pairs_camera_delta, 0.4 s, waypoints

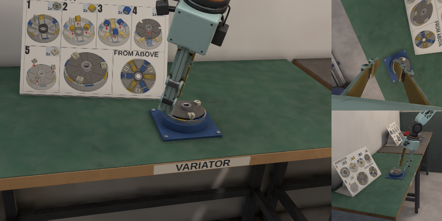R 15 -36 908, -24 71 67, 29 -60 74, 59. Camera 529, 7 -88 -47

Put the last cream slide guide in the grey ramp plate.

done
